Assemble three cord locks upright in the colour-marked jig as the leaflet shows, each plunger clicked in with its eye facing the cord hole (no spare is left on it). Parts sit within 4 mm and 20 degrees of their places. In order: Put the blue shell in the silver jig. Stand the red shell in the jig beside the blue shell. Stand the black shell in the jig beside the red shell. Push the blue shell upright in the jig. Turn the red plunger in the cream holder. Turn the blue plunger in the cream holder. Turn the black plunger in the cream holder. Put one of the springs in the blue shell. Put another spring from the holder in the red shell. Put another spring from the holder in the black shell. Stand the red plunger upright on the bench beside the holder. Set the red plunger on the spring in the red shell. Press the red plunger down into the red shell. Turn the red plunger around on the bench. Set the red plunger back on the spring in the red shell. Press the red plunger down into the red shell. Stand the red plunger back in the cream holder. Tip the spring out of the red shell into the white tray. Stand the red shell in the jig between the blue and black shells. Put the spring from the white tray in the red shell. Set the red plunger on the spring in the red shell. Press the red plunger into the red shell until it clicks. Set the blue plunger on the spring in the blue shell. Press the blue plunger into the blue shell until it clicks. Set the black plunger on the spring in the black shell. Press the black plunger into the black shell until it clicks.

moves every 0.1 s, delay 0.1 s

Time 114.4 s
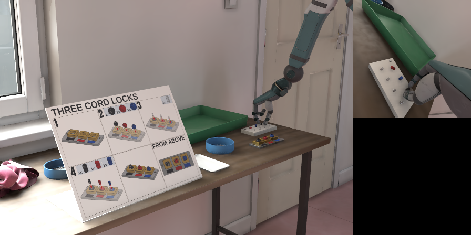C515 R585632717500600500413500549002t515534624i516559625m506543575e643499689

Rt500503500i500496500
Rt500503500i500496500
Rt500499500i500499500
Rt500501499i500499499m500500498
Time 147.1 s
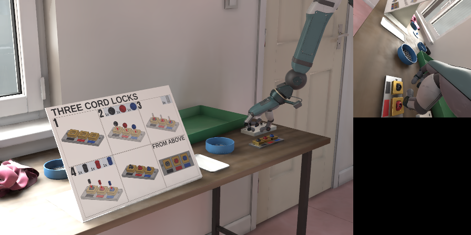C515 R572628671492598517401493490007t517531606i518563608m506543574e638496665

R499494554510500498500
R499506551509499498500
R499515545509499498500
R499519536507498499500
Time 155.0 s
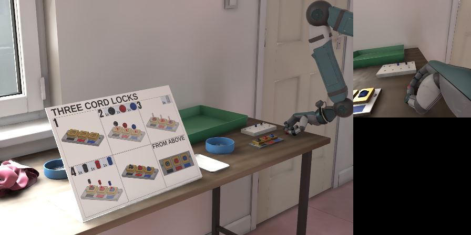C515 R606639698428567480468494595000t517535607i519553608m506544571e630525695

Rt500498500i500502500
R500500500500500500500t500495501i499505500
Rt501492501i499510500m500500501
Rt501496500i499509500m500500502
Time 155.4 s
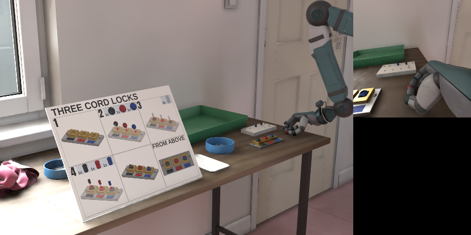C515 R606639698428567480468494595002t517533607i519556608m506544571e630525695

Rt500499499
Rm500500502
Rm500500502
hold
R500496500500500499500
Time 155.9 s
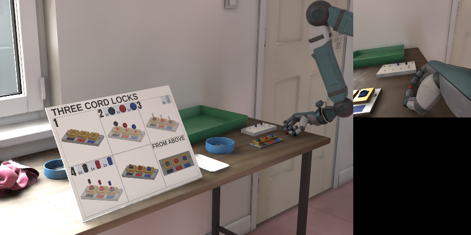C515 R606639698428567480468494595008t517530606i518564608m506543574e630525695

R500491500501499498500
R500488501503497496500
R499489501506494492500
R498491500509491487500
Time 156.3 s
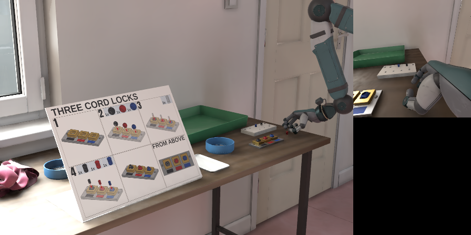C515 R606636698432571480465493594008t517530606i518564608m506543574e633517694

R498492500512487484500
R498492500513484482500
R498492499513482481500
R497492499513481481500
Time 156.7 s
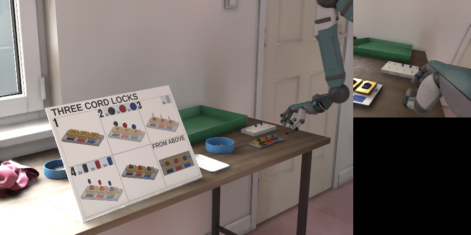C515 R606633698455588483445488583008t517530606i518564608m506543574e640503689

R497492500513480481500
R497493500512480482500
R497494499510481484500
R498495499508484487500
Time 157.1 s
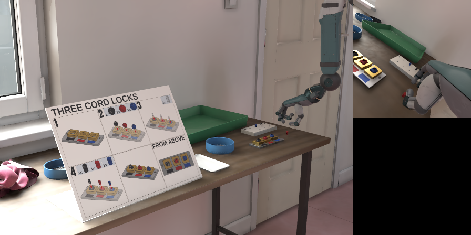C515 R607631698483598492421492561008t517530606i518564608m506543574e646493684

R498496499506487490500
R499497499504490492500
R499498499503493494500
R499499500502496497500
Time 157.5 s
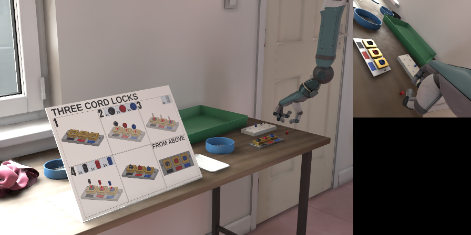C515 R607629698499600499411499546008t517530606i518564608m506543574e649490682

R499499500501498499500
hold
R500500500
hold
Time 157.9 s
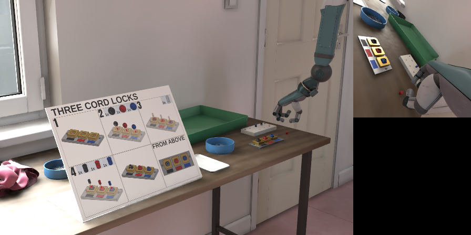C515 R606629698500600500410500543008t517530606i518564608m506543574e649490682

Rt500499501i499501502
Rt501493508i498509511
Rt501481517i497525517
Rt499467517i497534514
Rt499468510i500529506
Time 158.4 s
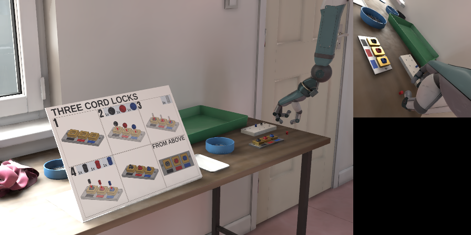C515 R606629698500600500410500543028t518519619i515580623m506544574e649490682

Rt498475501
Rt498487498i501508498
hold
hold
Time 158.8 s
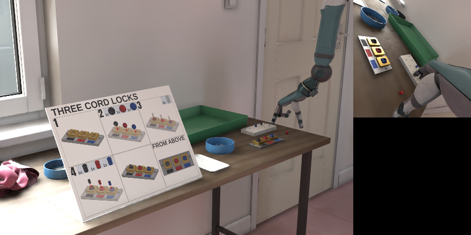C515 R606629698500600500410500543068t516490624i515603625m506544574e649490682

R500501499t500511501i500489501
R501502499t500511501
R501503499t500515501i500487501
R500503500t500512500i500488500
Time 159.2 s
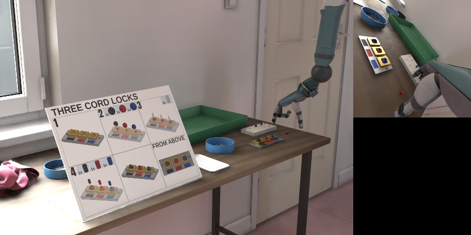C515 R607630698500600500410500543056t516498624i515594625m506544574e649490682

R500502500t500512500i500487500
R501502499t500513500i500488500
R501503499t500512500i500488500
R500503499t500511500i500488500
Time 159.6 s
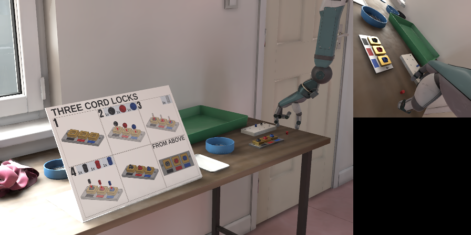C515 R607630698500600500410500543037t516510625i515582625m506544574e648491682

R500503499t500509500i500488500
R501503499t500509500i500488500
Rt500509500i500495500
R500502499t500510500i500495500
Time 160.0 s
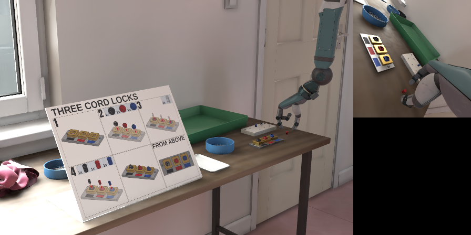C515 R607632697500600500410500543016t515524625i515566626m506544574e647492683

Rt500502499i500496499
Rt501509497i502486496m500500498
Rt500503499i500496499m500500499
Rt500512497i501490497m500500498
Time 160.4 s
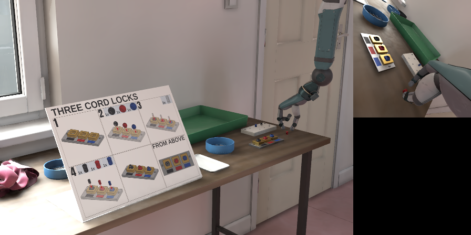C515 R607632697500600500410500543007t516530624i516561625m506544574e646493683

Rt501518494i502487494m500500497
Rt500498501i500502501m500500501
R500504500t499492503i498510504
R500508500i498510504
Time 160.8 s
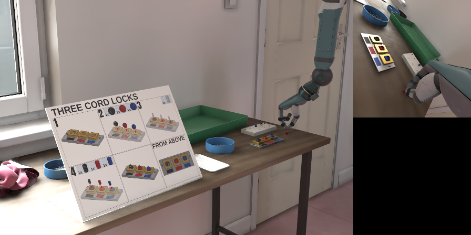C515 R607632697500600500410500543000t516539622i517554623m506544572e646493683

R500508500
R500506500
hold
hold
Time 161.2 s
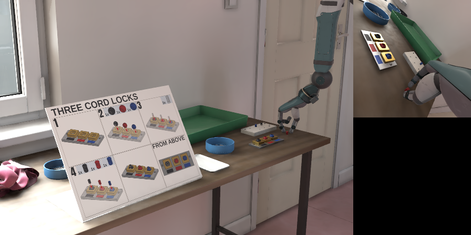C515 R607636697500600500410500543005t515532624i515561626m506544574e644495684

hold
Rt500505500i501495500
Ri501494500
Rt500505500i501494500
Rt500505500i500494500
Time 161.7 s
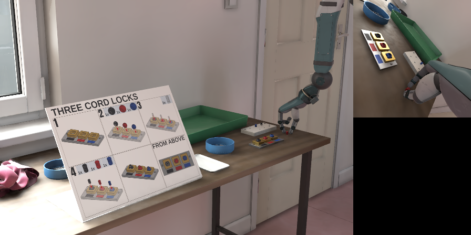C515 R607636697500600500410500543001t515535624i516558626m506544574e644495684

Rt500502499i500497499
Rt500502499i500496498m500500498
Ri501496498
Ri500499499m500500497
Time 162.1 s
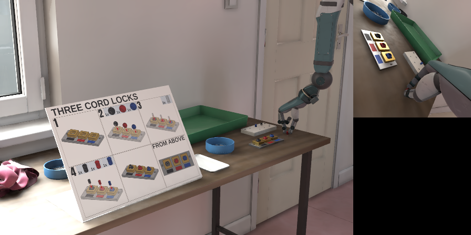C515 R607636697500600500410500543000t514534625i516553626m506544573e644495684

Rt501505499i500501499
hold
hold
hold
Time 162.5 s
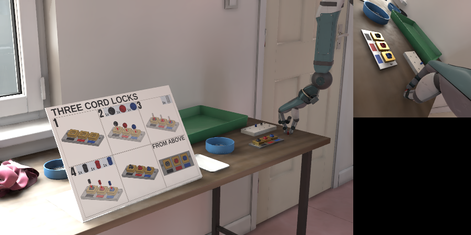C515 R607636697500600500410500543000t515533625i516553626m506544571e644495684

hold
hold
hold
hold
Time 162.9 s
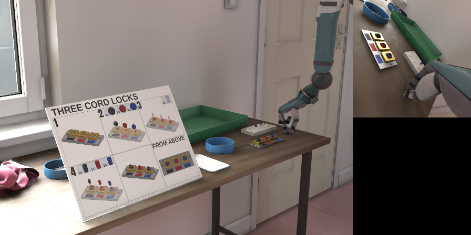C515 R607636697500600500410500543000t514534625i516553626m506544571e644495684

hold
hold
hold
hold
Ri500500499
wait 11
R500499500t501507498i500498498
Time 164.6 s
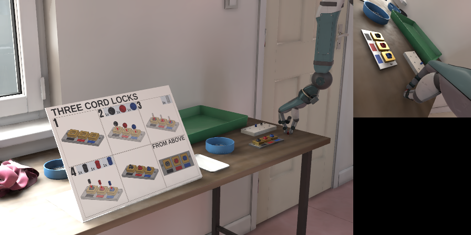C515 R607636697500600500410500543000t514533625i516553626m506544571e644495684

R500498500t502515495i502491495m500500499
R500496500t503524491i504482490m500500497
R500494500t503524491i504481489
R498489500t503518493i503486493m500500497
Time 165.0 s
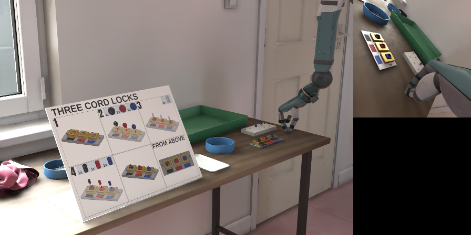C515 R607634697500600500410500543000t514540623i517549624m506544569e645495684

R492484502500499500500t503519492i503484492m500500497
R478480505t501501501i499502502m500500506
R464478509500498500500i500501502
R453484512500497500500i500500501m500500507
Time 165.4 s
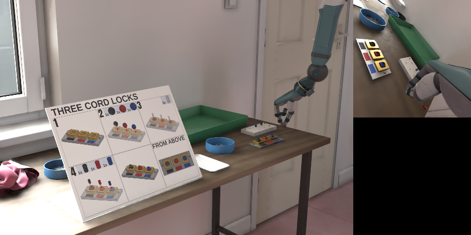C515 R598626699500600500409500541000t514540624i516552626m506543572e649489680

R448493513t502504499i501495498
R451501512500498500500t502508498i502490497m500500499
R458506510t501505499i500495499m500500497
R467510508500499501500i500496499
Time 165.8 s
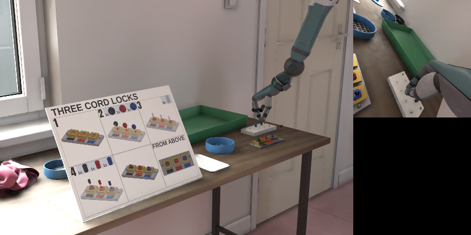C515 R578626704501600500408501538000t514540624i517551626m506544573e643495681

R476512505500499501500m500500497
R487512503m500500497
R495510501i501497499m500500498
R499506500
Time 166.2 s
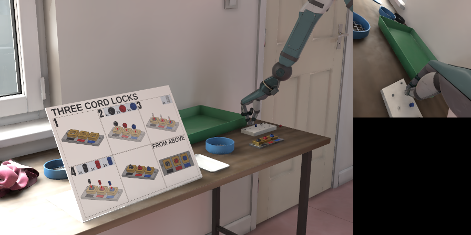C515 R571630706500600500407501538000t514540625i517551625m506544569e639500683

Rt501504498i501497499
Rt501503499i500501500m500500501
R501500500i500501500m500500503
Rt501504499i500501500
Rt501504499
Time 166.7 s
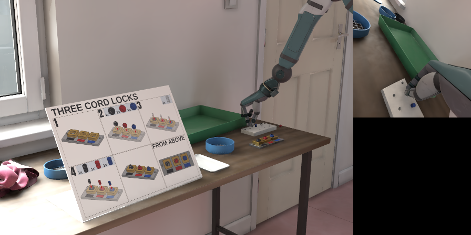C515 R571631706500600500407500538000t514539625i517550625m506544570e638501683

Rt501503499m500500502
hold
hold
hold
Rt501504499
hold
hold
hold
hold
hold
hold
Rt501503499i500502500
hold
hold
hold
Rt500504499m500500499
hold
hold
Rt501503499
hold
hold
hold
hold
Rm500500499
hold
hold
hold
hold
hold
hold
Ri500502500
hold
hold
hold
hold
hold
hold
hold
Ri500502500
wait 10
Rt500503498
hold
Ri500502500
R500499500t501504499i501501500m500500499
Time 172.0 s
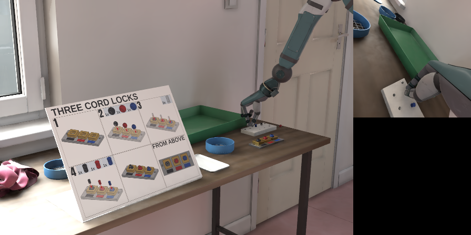C515 R571631706500600500407500538000t514538624i518549625m506543571e638501683

R502493501t500499500i500507501m500500499
R505487503501500500500t500487501i499519503m500500502
R519486509503500499500t500479500i498527502m500500503
R535491516504500498500t500480500i497526501m500500503
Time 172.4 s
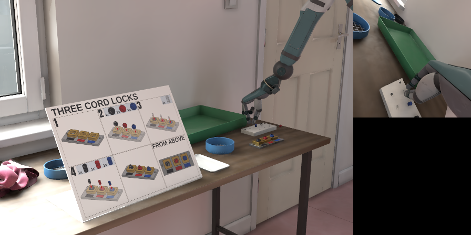C515 R575627707501600502407500537009t514529624i518562628m506543573e642497683

R545495521505500498500i498518499m500500502
R548498523506501498500t501496500i499506498
R545501522506501498500i500500498
R540503520505501497500
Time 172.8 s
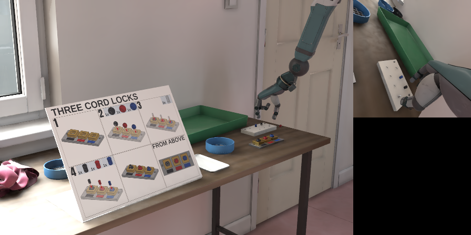C515 R594626716503599510408499538028t515517624i516577626m506543574e649492687

R532505516504501497500t500501500i499498499
R525506513503501498500t500501500
R518506510502501499500t500501500
R512504507501501499500
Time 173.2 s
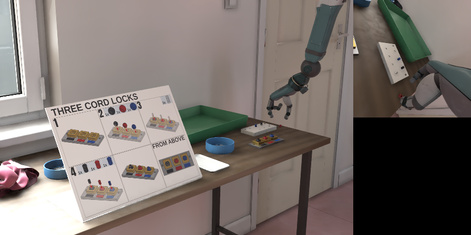C515 R604628721506599514408500540027t515518624i515575625m506543574e652491690

R506502504t500501500i500499500
hold
R501500501
hold
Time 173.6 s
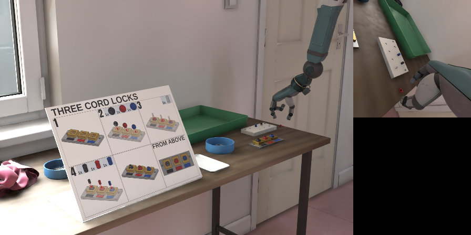C515 R607629723506599515408500540025t515519624i515575625m506543574e652492692

hold
Rt500498501i500504501
Rt500489502i500513502
Rt500478501i500522501
Rt500474498i500523498
Rt500479497i500518496
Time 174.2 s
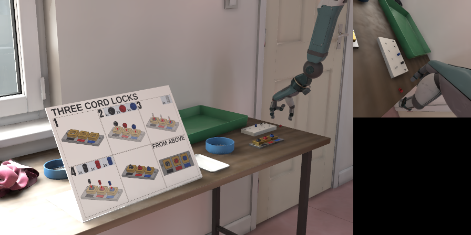C515 R607629723507599515408500540048t515504626i515592627m506543574e653492692

hold
hold
hold
R500501500t500506501i500498500
R500503500t500516501i500490500
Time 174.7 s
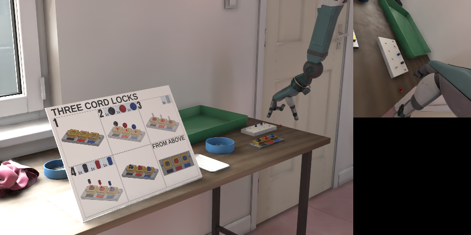C515 R607629723506599515408500540069t515488623i515601625m506543574e653492692

R500503501t500515500
R500503501t500513496
R500503501500500500500t500510489i500493489
R500503500t501512484i501489484
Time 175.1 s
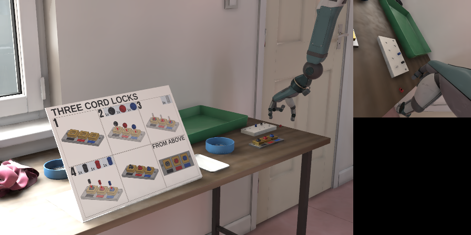C515 R607630723506599515408500540046t515505622i515590625m506543574e652493693

R500504500t501510486i501489483
R500504501t501511491i501490490
R500503501t501511496i501490496
R500503501t501512499i501489500
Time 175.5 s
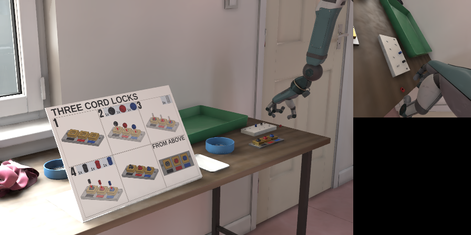C515 R607631723507599515408500540028t516517608i516577608m506543574e651494693

R500503500t501509500i501489500
R500503500i501495500
R501503501i501496500
R501503501t500499500i500499500
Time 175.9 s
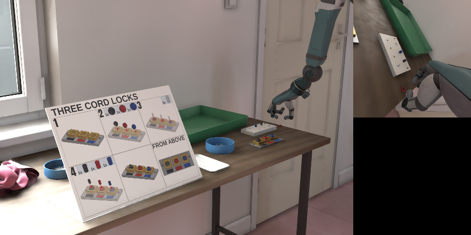C515 R607633724507599515408500540010t517529607i518565608m506543574e650495694

R500503501t500497499i501494498m500500499
R500503500t500499500i500499500m500501500
R500503500t500503499i500497499m500500499
R500503501t501509497i501494497m500500497
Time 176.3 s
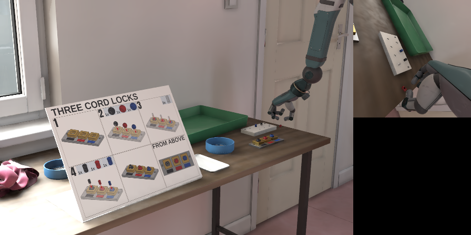C515 R607634724507599515409500540009t517528606i518561607m506544574e649496695

Rt500501500i500499500m500500501
Rt500500501i500502501m500500501
hold
hold
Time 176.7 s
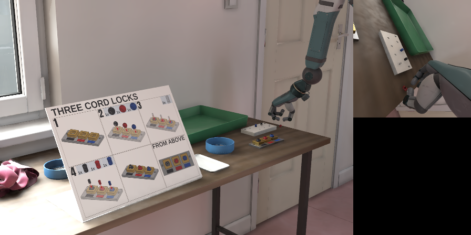C515 R607635724507599515409500540005t518532606i518560607m506543574e649497695

R499507500499501501500
R498514500
R498515500499501501500
R499511500
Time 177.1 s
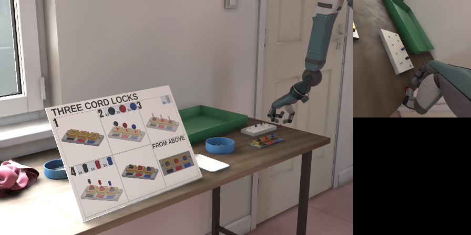C515 R606638724506599514409500542006t518531607i518562608m506544574e646501697

R500506500500500500500
hold
hold
hold
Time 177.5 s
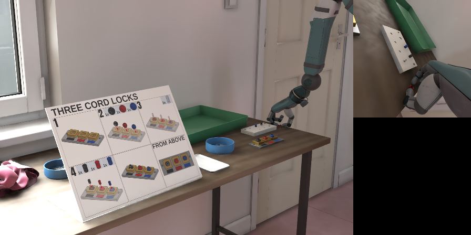C515 R606641724506599514409500542006t518531607i518562608m506544574e645502697

Rt500505500i500495500
hold
hold
R500499500i501495500
Rt500501500i501495500
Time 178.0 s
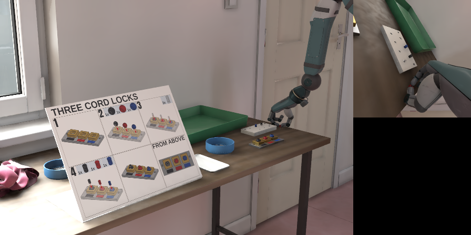C515 R606641724506599514409500542000t518536607i518558608m506544574e645502697

Rt500497500
Rt500498499i500500499
Rt500499499i500500499m500500499
Rt500502499i500499499m500500498
